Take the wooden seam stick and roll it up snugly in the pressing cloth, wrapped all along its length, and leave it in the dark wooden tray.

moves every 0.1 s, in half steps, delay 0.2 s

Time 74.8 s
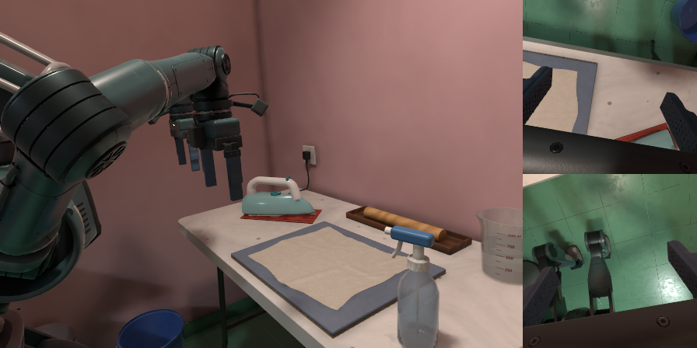C513 R479542399500600501549500413110e457504329 L446545478500600500451500587110e388507522

hold
R500494500 L500494500
R500480500e500482500 L500480500e500482500
R500464500e500464500 L500464500e500464500
R500456500e500454500 L500456500e500454500
R500458500e500456500 L500458500e500456500
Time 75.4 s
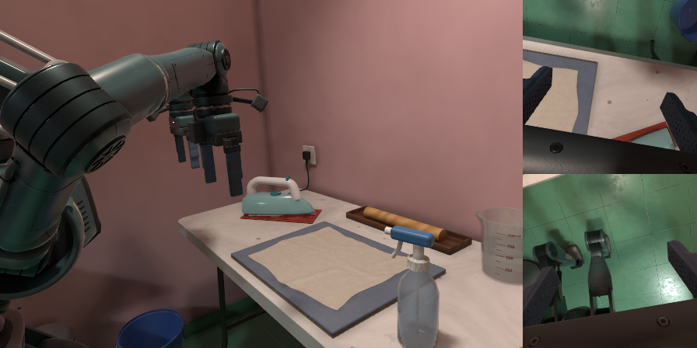C513 R480539399500600501549500413110e457503330 L446542478500600500451500587110e388506522

R500466500e501462498 L500466500e499462502
R500482500 L500482500
hold
R500502500
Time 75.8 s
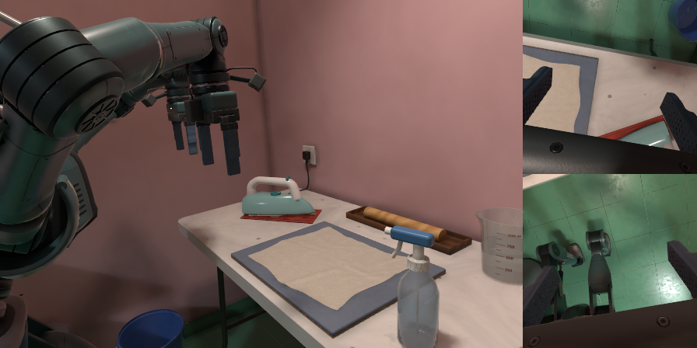C513 R479530399500600501549500413110e457493330 L446533478500600500451500587110e388496522

hold
hold
hold
L502500501
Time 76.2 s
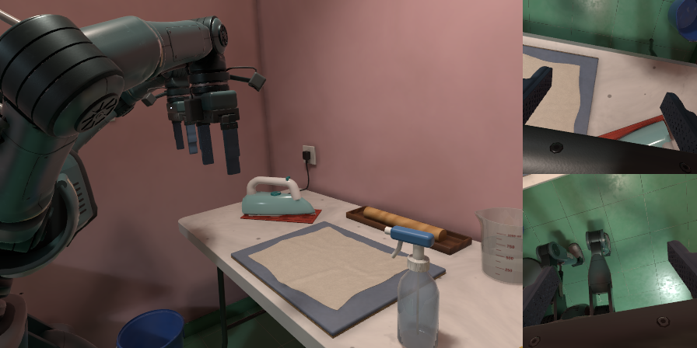C513 R479531399500600501549500413110e457493329 L446533478500600500451500587110e388496522

L508502502501502496500
L518504504501504490500
L528506505502506486500
L537506508504508480500e497498501
L548506509506510475500e496496501
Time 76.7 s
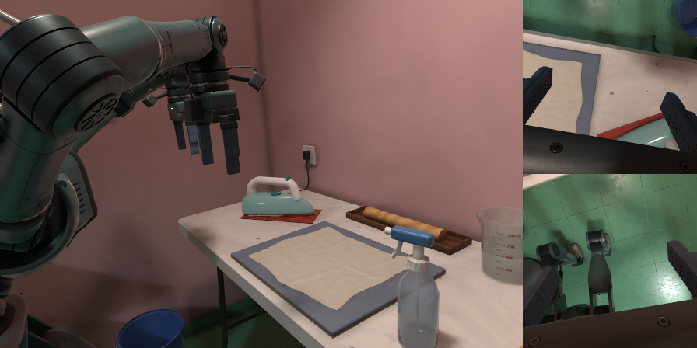C513 R479531399500600501549500413110e457493329 L449534478504600500453502588110e388496522

L557502512508514469500e495498503
L565498513512518464500e497502503
L574494513515522459500e496502505
L580488513518528456500e496502505
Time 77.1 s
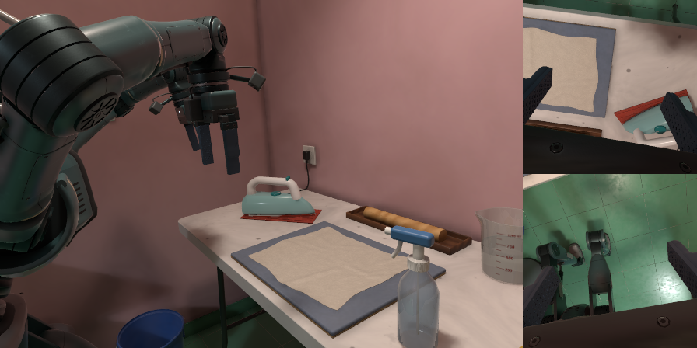C513 R479531399500600501549500413110e457493329 L458535480520598503460505591110e388496522

L582478512523534453500e496502505
L584468508527538448500e494504506
L582458501532542445500e494504506
L577448489539548445500e494504506
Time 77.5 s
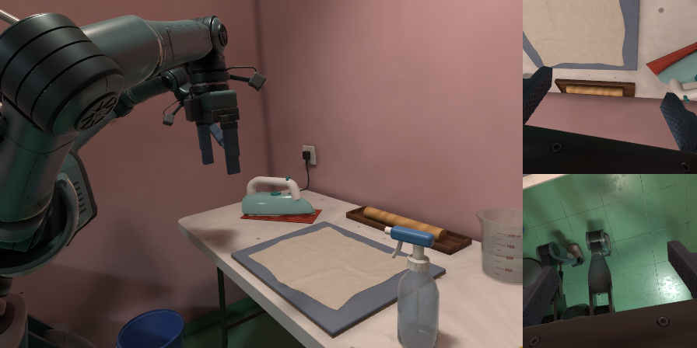C513 R479531399500600501549500413110e457493329 L474532483551585509480502598110e387496523

L567442475545554445500e494504506
L554438463552558443500e493504508
L538432453552558441500e491506510
L520432445550558442500e488508513
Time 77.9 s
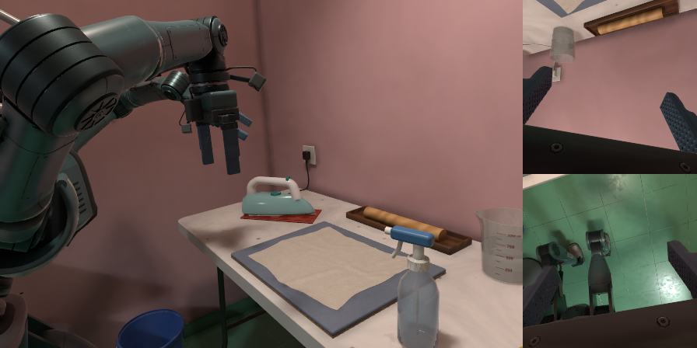C513 R479531399500600501549500413110e457493329 L491522481582556504511476597110e386497524

L501436437552558443500e487510515
L481448427556560444500e489512515
R500500500 L464466417561562448500e489514515
L447486416564562451500e487514515
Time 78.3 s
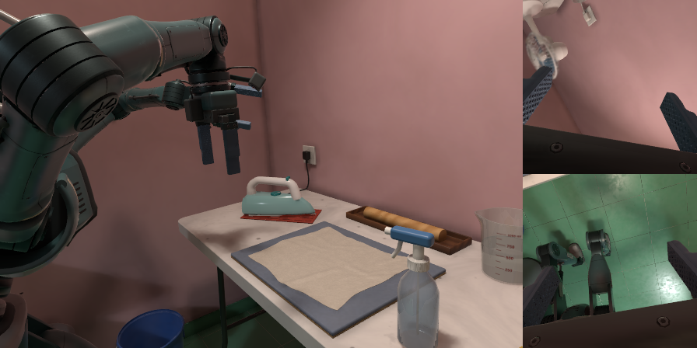C513 R479530399500600501549500413110e457492329 L495507468596516476529429564110e383499527

L430508417566564452500e488512513
L419532424567564454500
L410558433570564459500
L405578449571564462500e486512512
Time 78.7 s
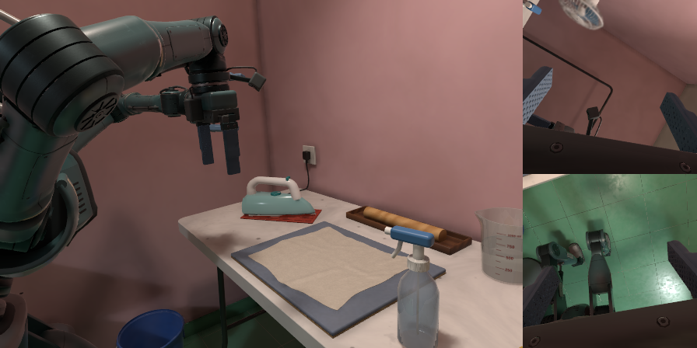C513 R479531399500600501549500413110e457493329 L485505452582505443518403518110e381501529

L402594466572562466500e488512511
L405608488572560473500e488512513
L408614511573558475500e488510511
L415618529572556479500e489510509
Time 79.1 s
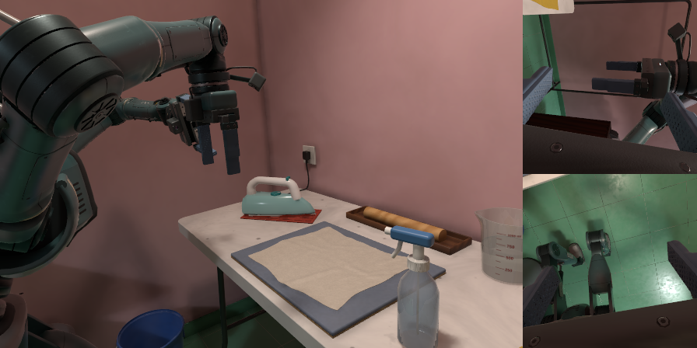C513 R479531399500600501549500413110e457493329 L465520441552523418486407465110e378503532

L423614549568554484500e489508507
L433608565567550488500e489508507
L442598576564546491500e489508509
L448586582561542494500e492506506
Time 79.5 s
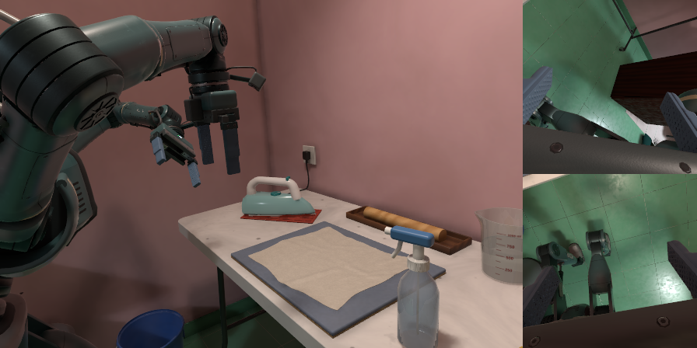C513 R479531399500600501549500413110e457493329 L447545446524559423452439437110e375505534

L457572589558536497500e492504506
L465558590553532498500e492504504
L471548585549528499500e492504504
L476538581544524501500e495504503
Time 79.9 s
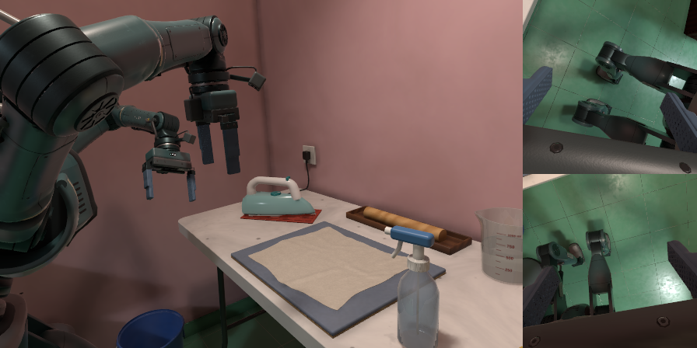C513 R479530399500600501549500413110e457493329 L436563463509587452429471436110e373507536

L481526574539520502500e495504503
L484518562535516503500e497504503
L487512553529512501500e497502501
L491508541523510501500e497500501
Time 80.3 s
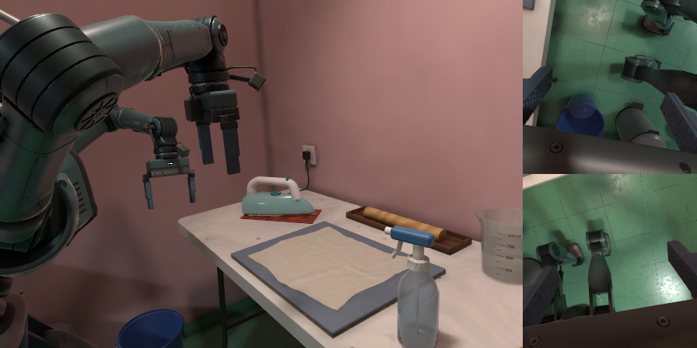C513 R479531399500600501549500413110e457493329 L430572481502598481417491445110e371508537

L494506532516508501500e497500501
L496504520510504501500e500502500
hold
hold
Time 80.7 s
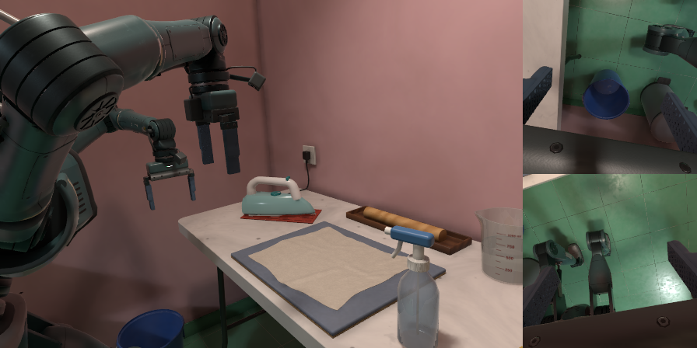C513 R479530399500600501549500413110e457493329 L428574490501600498413500451110e370509538

L500498500
B503499500
B509495501
B519491501
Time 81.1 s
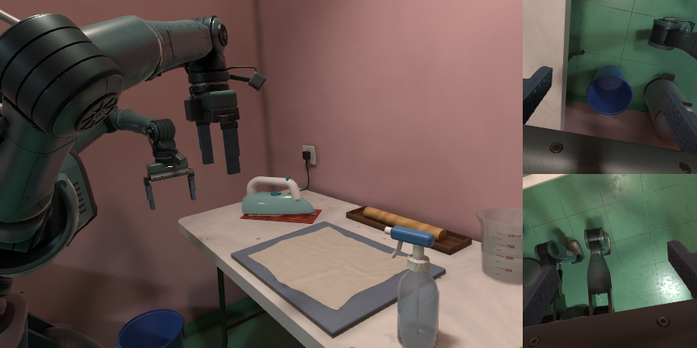C513 R480530399500600501549500413110e458493330 L428574491500600500413500451110e370509538

B529486502
B538482502
B546478503
B552475503
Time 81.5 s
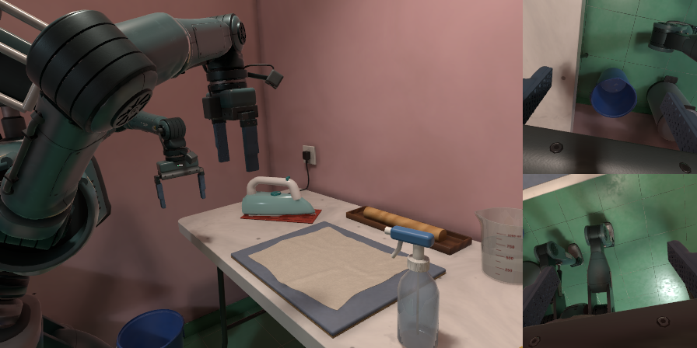C513 R489530400501600501549500413110e465493330 L437574492501600500413500450110e377509538

B556472503
B559471503
B561471503
B562471504
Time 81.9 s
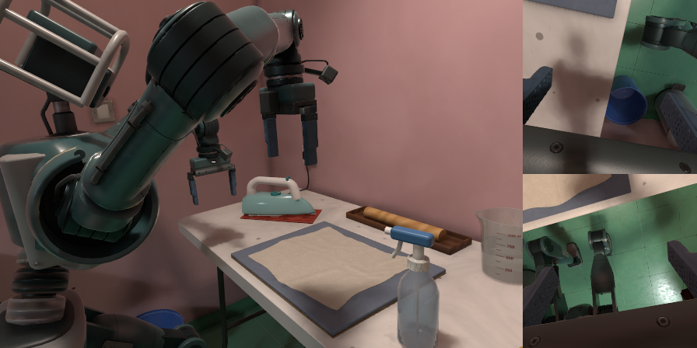C513 R515530403500600501550500413110e490493333 L462574494500600500414500450110e400509540

B560471504
B557472503
B552475503
B546478503
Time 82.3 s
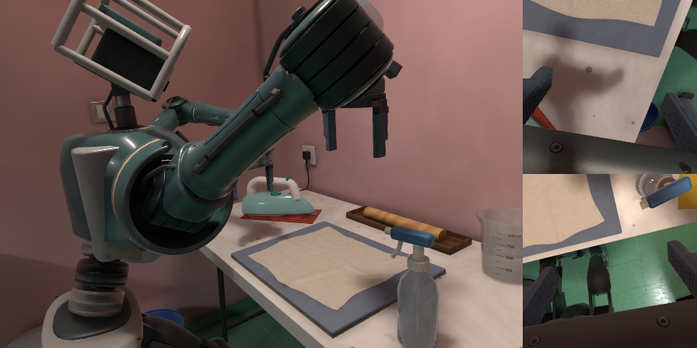C513 R544531407500600501551500414110e520493336 L490574497500600500414500449110e428509542

B539481502
B530485501
B521490501
B512494501
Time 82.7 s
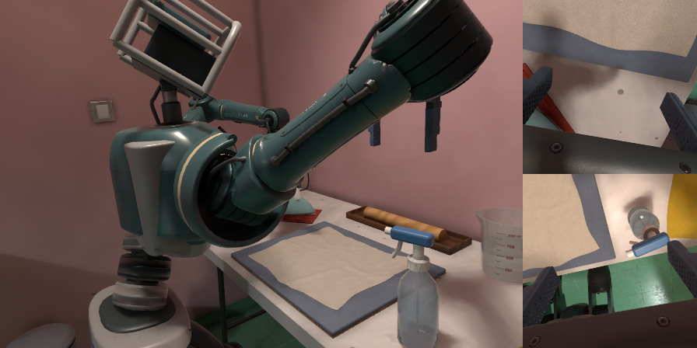C513 R567531409500600501551501414110e546493339 L512574499500600500414500448110e453509544

hold
hold
hold
hold
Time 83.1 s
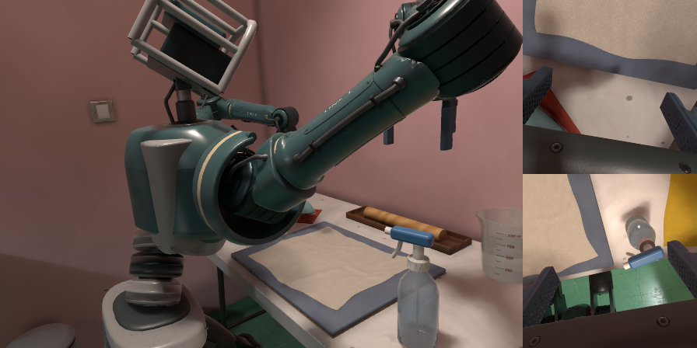C513 R570531410500600501552500414110e550493339 L515574500500600500415500448110e456509544

hold
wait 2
E504506
E515523
E528542
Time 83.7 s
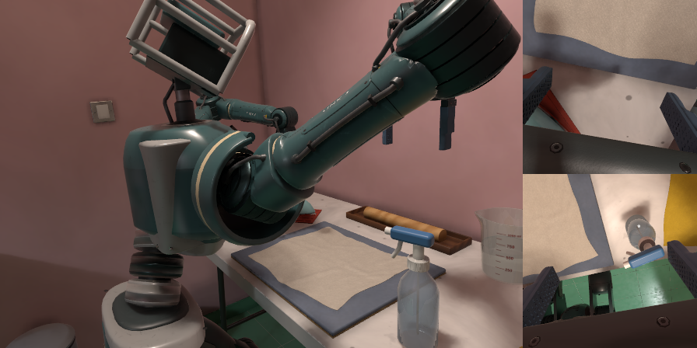C513 R570530410500600501552500414110e550493339 L515574500500600500415500448110e456509544

E532548
hold
hold
hold
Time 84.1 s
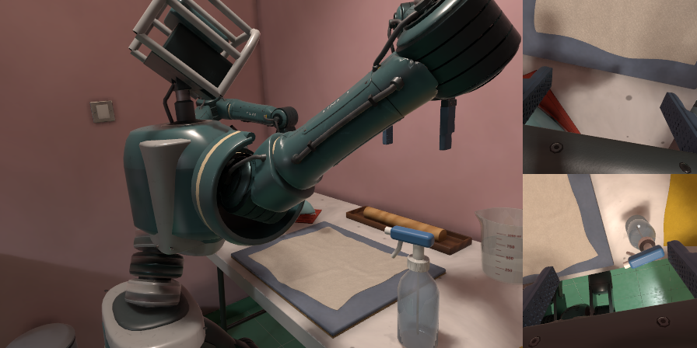C513 R570530410500600501552500414110e550493339 L515574500500600500415500448110e456509544

hold
hold
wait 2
R504506506500504500460 L507502504500500500460
R510514516503510499460 L514504507501500498460
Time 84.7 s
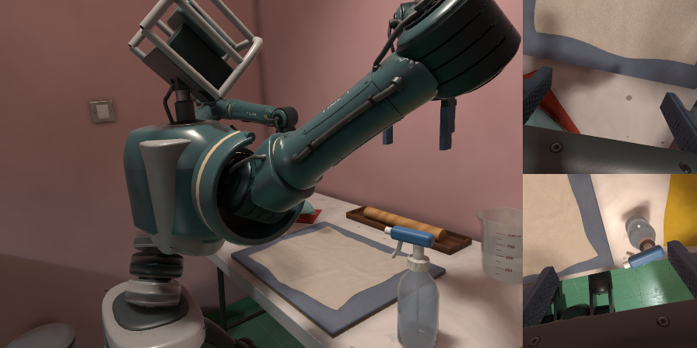C513 R570530410500600501552500414110e550493339 L515574500500600500415500448110e456509544

R519526532504520500460 L529508513502500496460
R526536547505528498460 L542510519503500495462
R530544556506532496468e525506535 L551512524503500495500
R531548558508536497500e527510539 L553512525503500495500
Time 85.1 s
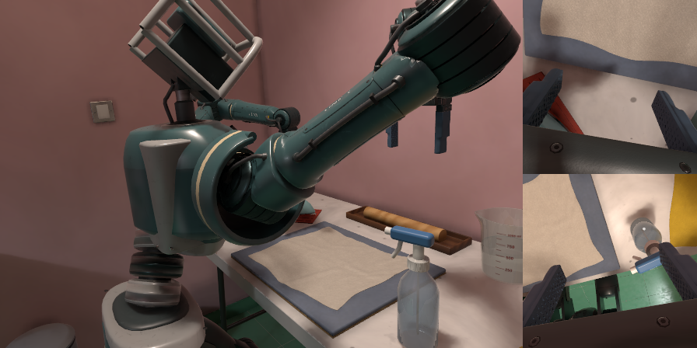C513 R572534414500600503542502409086e552492343 L519575502502600501415502448082e459510544

R534548558508536497500 L555512524505502496500
R533548559508536497500 L554514525505500494500
R534548560508536497500 L554514525504500493500
R533548559508536497500 L554512525504500493500
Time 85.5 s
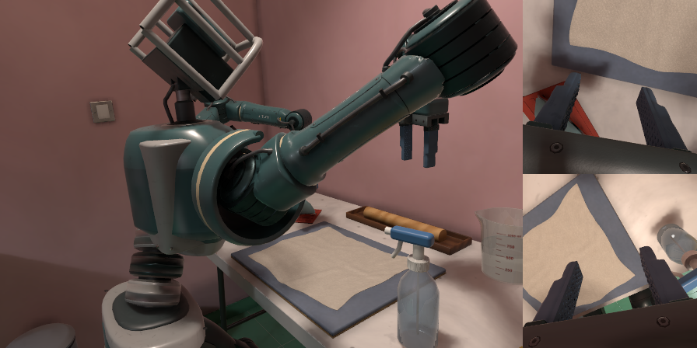C513 R578543425503600507521506402058e556493350 L529577506505600503414506449058e463511543

R534548558508536497500 L555512524504500493500
R534548558508536497500 L554512525504502493500e529504488
R535548558508536497500 L554512525504502493500
R533548559508536497500e520522553 L554512525504500493500
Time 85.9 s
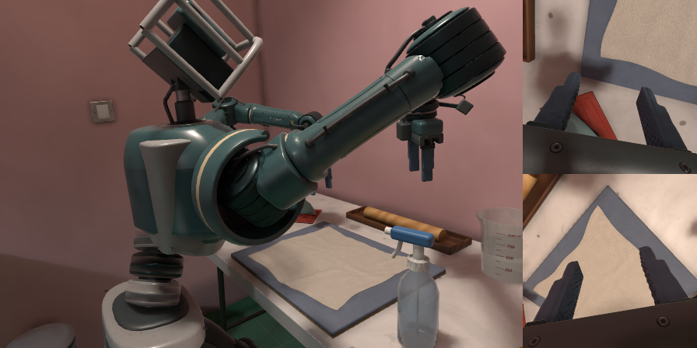C513 R586555440507599511491512401058e561495364 L543581512510599506415512449058e471514540

R533548559508536497500e519526555 L554514525504500493500
R533546559508536497500 L554512525505500494500
R534546558508538497500 L553512523505500496500
R534548558508538497500 L555512524503500495500
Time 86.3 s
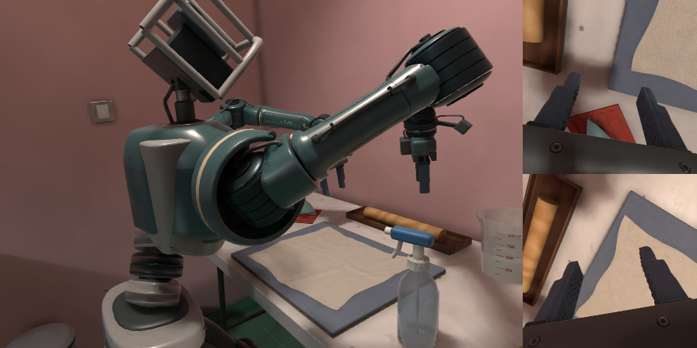C513 R593564451511598514468516407058e565498373 L553583517514599508415517450058e476515538

R535548558508536497500 L554512525504500493500
R535546558509536496500 L554512525504500493500
R534546558509536496500e505542561 L554512525504500493500
R534548558508536497500e504550563 L554512525504500493500
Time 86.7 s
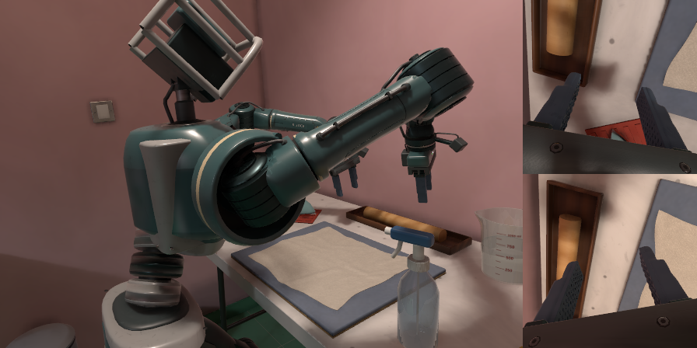C513 R600574463516598515444522420058e566504386 L565585523518598511416521450058e483519534

R534550558508536497500 L554514525504502493500
R533550555506534496500 L553518523504502493500
R531556545505526498500 L544532520505500496500
R526558533505516498500 L534542517
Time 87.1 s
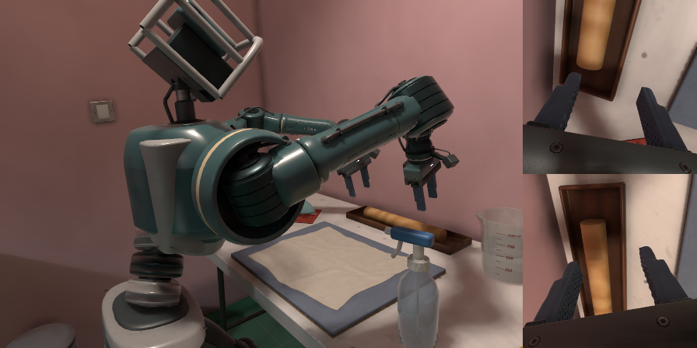C513 R607584476522596515425527440058e567513400 L576588528523596513417526451058e490524529

R518548518503508499500 L523540512501500498500
R511532510 L512530506
R504516505 L505516503
hold
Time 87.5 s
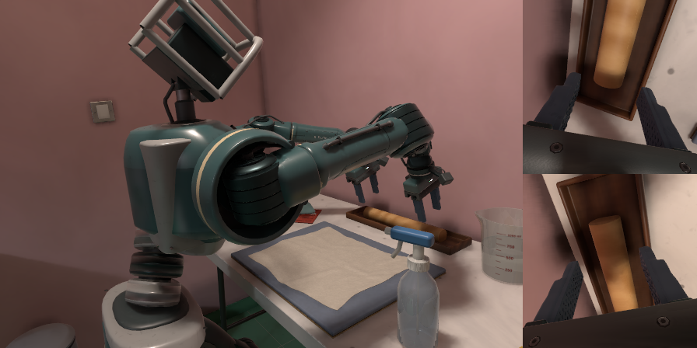C513 R613596483525596515417529451058e565524411 L584596532525596515417529452058e497531524

hold
hold
hold
R503508499 L502508501
R504518502 L504520502
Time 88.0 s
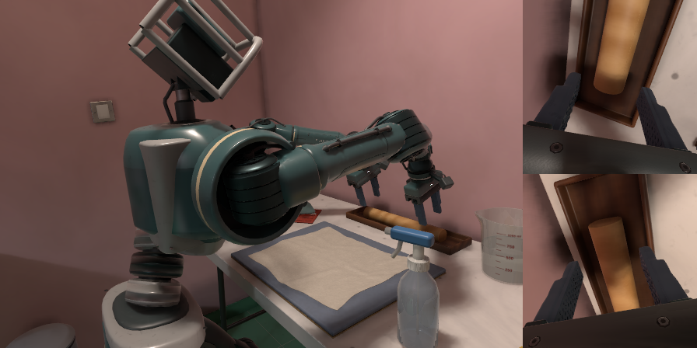C513 R613598484525596515417529452058e564526412 L585598532525596515417529452058e497532523

R509534505500498500500 L505536503500498500500
R512542508 L507546504
R512546508 L509550505
R510542507 L510544507
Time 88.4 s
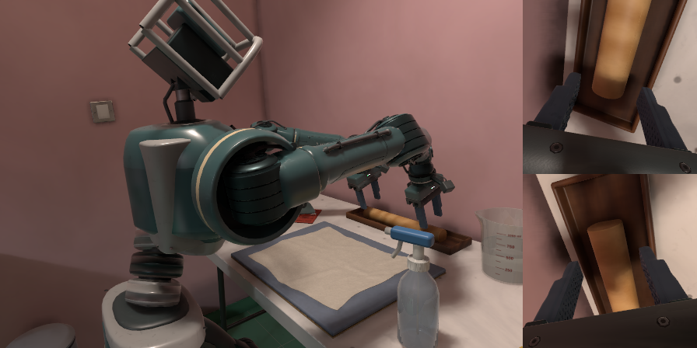C513 R615601484525596515418529451058e564529413 L585602533525596515418529451058e498535522

R509534505 L509534505
R507524504 L505524503
R503512504 L502512501
hold
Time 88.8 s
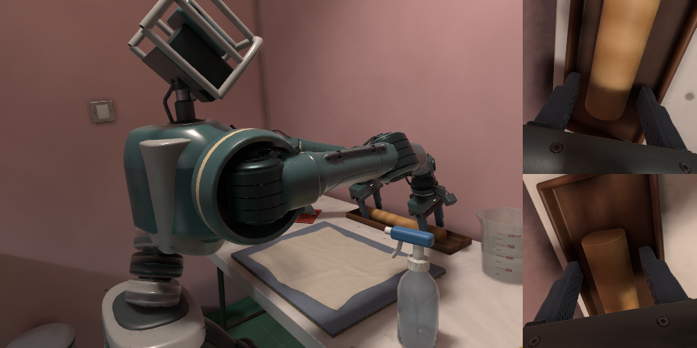C513 R617610485525596515418529451058e562538418 L587611534525596515418529451058e501541518

hold
R500500500500500500460 L502502501500500500460
R501500498500500500460 L502502501500500500460
R501500498500500500460 L500502500500500500460
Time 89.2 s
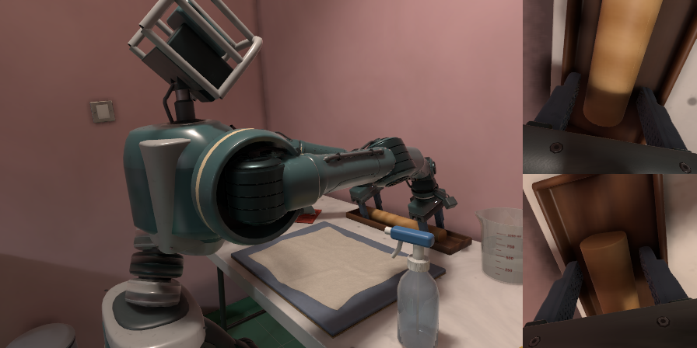C513 R617612486525596515418529451058e561540419 L588612534525596515418529451058e502542517

R500500500500500500460 L500498500500500500460
R500500500500500500460 L500500500500500500490
R500500500500500500490 L500500500500500500490
R500500500500500500490 L500500500500500500490
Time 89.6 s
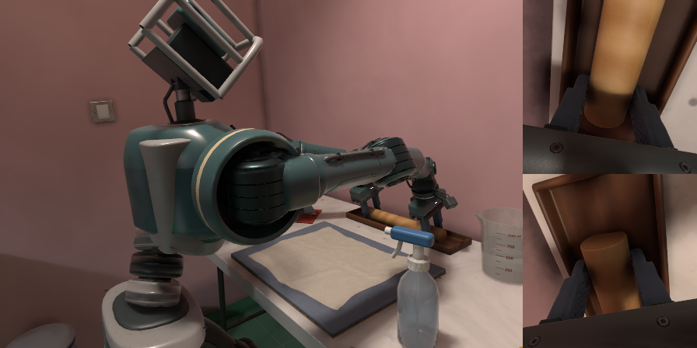C513 R617612486525596515418529451041e561540419 L588613534525596515418529451041e502543516

R500498500500500500490
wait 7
R499498502
hold
hold
R500490500 L501490498
R500478500 L501478498
R500458500 L500458500
R499448502 L500450500
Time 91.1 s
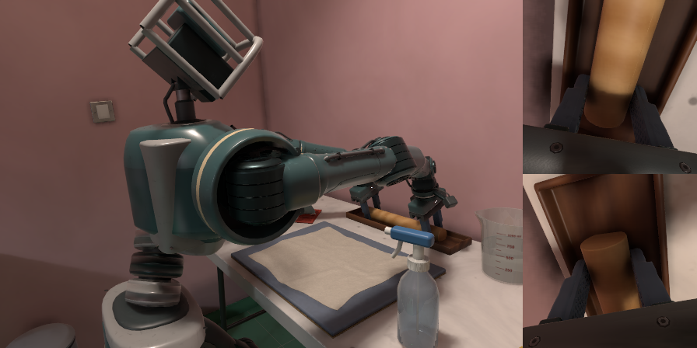C513 R617610486525596515418529451041e561538418 L588611534525596515418529451041e501541517

R499454502 L500456500
R499470502 L498470499
R500484500
L501494498
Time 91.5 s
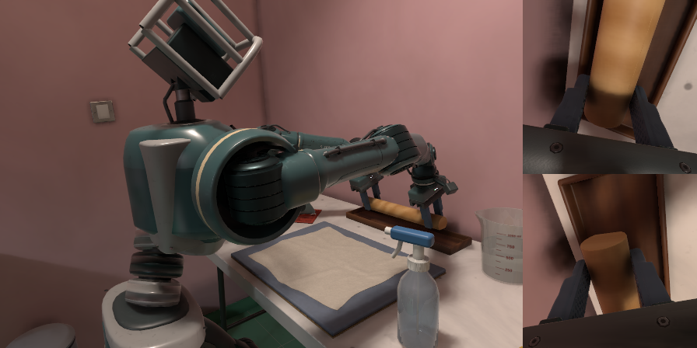C513 R617602486525596515418529451041e562533417 L588603534525596515418529451041e501537519

hold
hold
R489500495 L488500492
R475500483 L475500483
R456498468 L456498468
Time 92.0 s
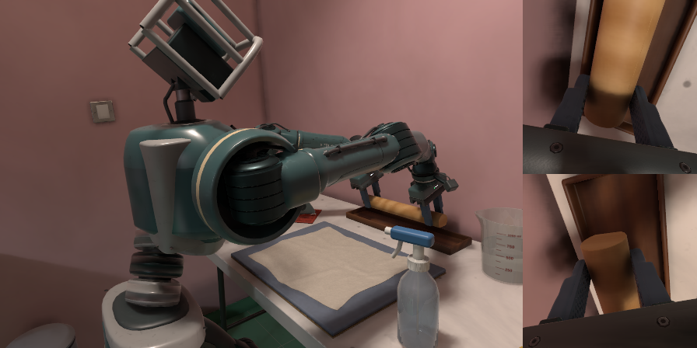C513 R617601486525596515418529451041e563531416 L588601534525596515418529451041e500536520

R437498457e526448430 L438496455500500500500e450460549
R420498446500498500500e522448426 L421498444e448454550
R410498438e519460422 L411498437500500500500
R407498437e513464426 L407498435
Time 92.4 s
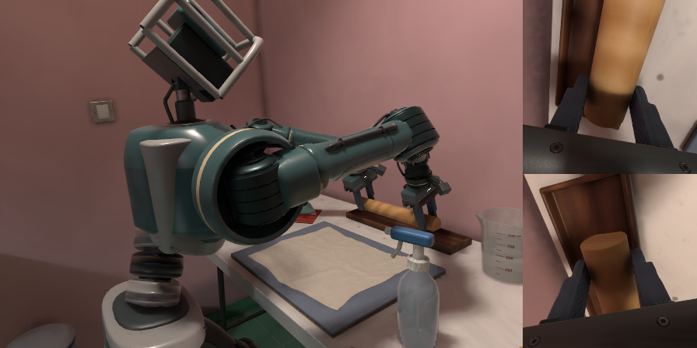C513 R608601480525596515418530451041e567523406 L579602528525596515418529450041e493530527

R407500437 L406498434500500500500
R407500437e505476442 L406498434
R407500437498498504500e508492441 L407500435498500499500
R407500437 L409500436
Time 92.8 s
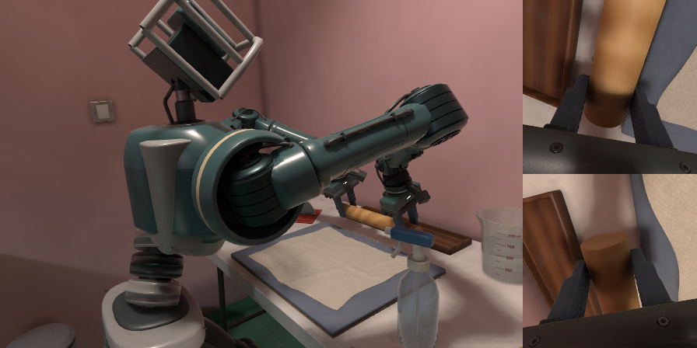C513 R589600466526595515419530450041e570515391 L560601514525595516419530450041e483522535

R407500437501498503500 L409498436498500499500
R407500437 L407498435
R407500437 L408498433e490488502
R408500438499498502500 L410500434498500499500e499488497
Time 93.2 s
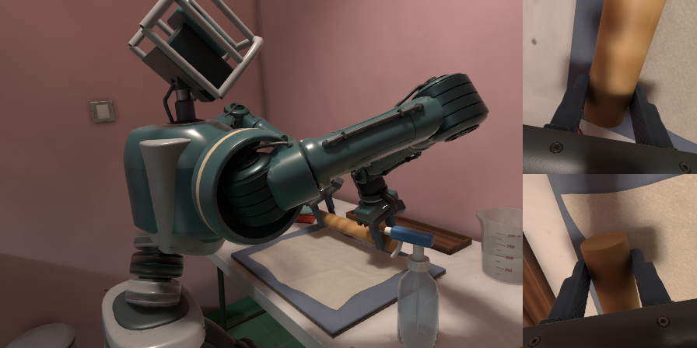C513 R570600453526595515419530450041e570512380 L539601501525596516419529449041e476518539

R412502439 L413502438e508496493
R428510452 L430510448498500499500e515506492
R448522465500498504500 L451522464
R473534482 L474534480
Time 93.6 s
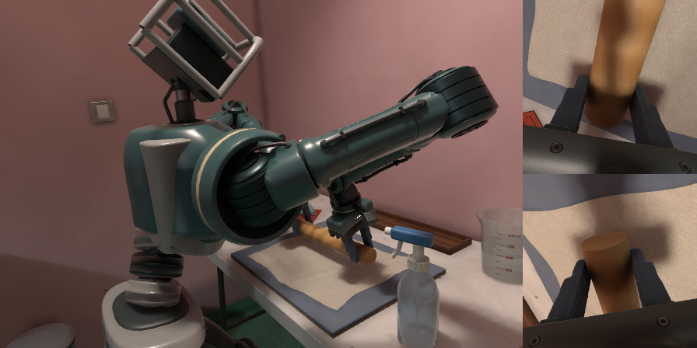C513 R551600440526595516419530449041e570510376 L520601487524596516419529449041e476516538

R489540495499498502500 L493540492
R497536501499498502500e511540505 L501536498
R497528501e510538498 L503526499
R499516502e505528496 L503514499
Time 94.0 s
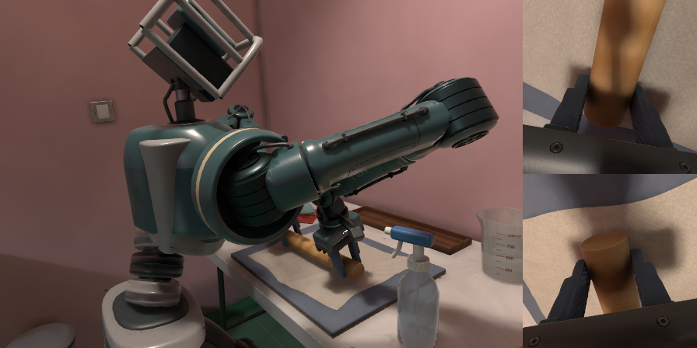C513 R544607435525596516419530449041e571515378 L513608482524596516419529448041e480521537

Re502510496
hold
L501504498
R497504501499498502514 L501504498498500499514
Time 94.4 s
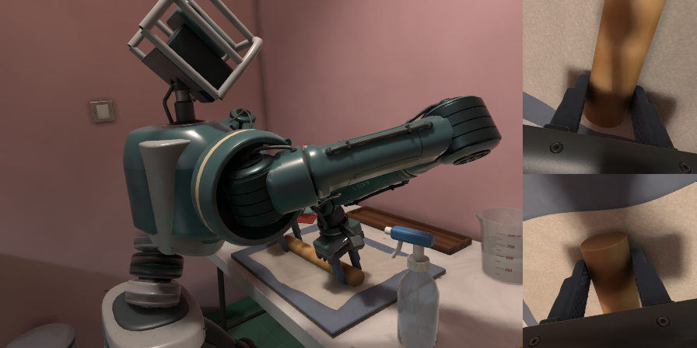C513 R544610435525595516419530449041e573520377 L513611482524596516419529448041e481524537

hold
R498504499 L498504499500500500500
hold
R499502497
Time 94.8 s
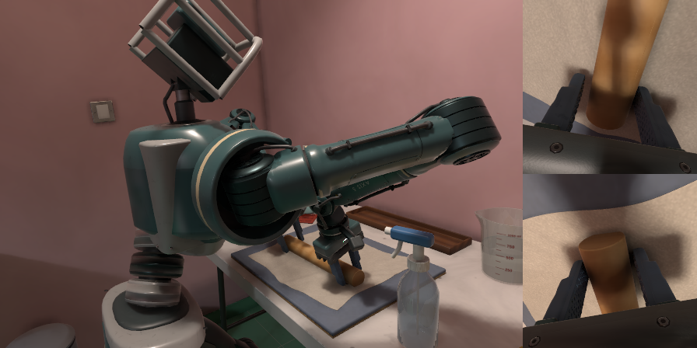C513 R544610435525596516419530449050e573521377 L514610482525596516420529448054e481523537

R497492496 L495498497499500502500
R496480495498500504500 L491484495498500504500
R492458494495500506500 L489462495497500505500
R483444489493500510500 L482446491495500511500e480456503
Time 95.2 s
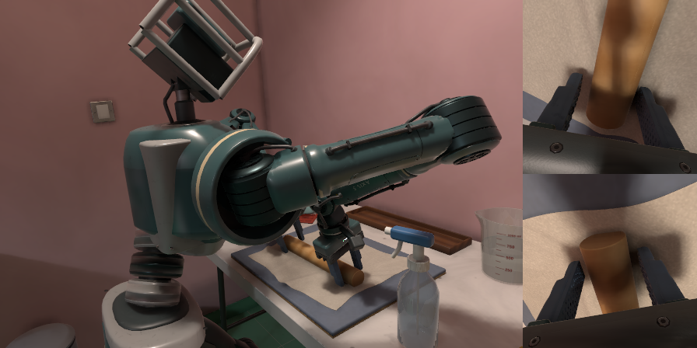C513 R543610435524596516419529448055e573520377 L513610482524596516419529448055e481523537

R470454480489500517500 L470456480488500519500e480464503
R458478472483500525478 L455476470483500525478e484486505
R449502467481500528500 L444502465481500528500e495508504
R444518465484500528500 L439520462482500527500
